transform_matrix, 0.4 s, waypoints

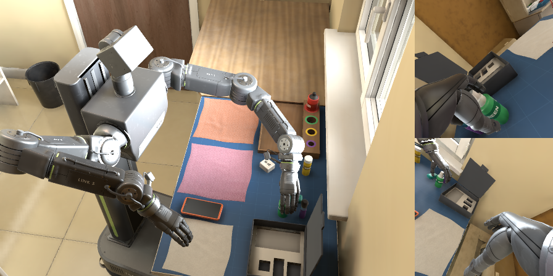R 381 -346 227, 0 0 -100, 100 0 0, 81, tips 13 -10 103, 18 89 104, 3 90 105, -11 90 102, -24 88 86. L 625 -33 63, 6 -19 -98, -27 94 -20, 63, tips 13 -1 104, 18 -78 106, 3 -77 105, -11 -78 102, -23 -75 92. Base. Camera 745 -858 1247, -29 62 -72, 92 38 -5
right matrix: -0.001 1.000 -0.003 0.381 1.000 0.001 0.003 -0.346 0.003 -0.003 -1.000 0.227; gripper: 0.081; thumb: 0.013 -0.010 0.103; index: 0.018 0.089 0.104; middle: 0.003 0.090 0.105; ring: -0.011 0.090 0.102; little: -0.024 0.088 0.086
left matrix: -0.961 -0.270 0.057 0.625 -0.276 0.942 -0.191 -0.033 -0.002 -0.199 -0.980 0.063; gripper: 0.063; thumb: 0.013 -0.001 0.104; index: 0.018 -0.078 0.106; middle: 0.003 -0.077 0.105; ring: -0.011 -0.078 0.102; little: -0.023 -0.075 0.092
base: 0.000 0.000 0.000

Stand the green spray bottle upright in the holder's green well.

right matrix: -0.001 1.000 -0.002 0.381 1.000 0.001 0.002 -0.347 0.002 -0.002 -1.000 0.227
left gripper: 0.030; thumb: 0.013 -0.019 0.104; index: 0.018 -0.060 0.106; middle: 0.003 -0.058 0.106; ring: -0.011 -0.059 0.102; little: -0.023 -0.058 0.091
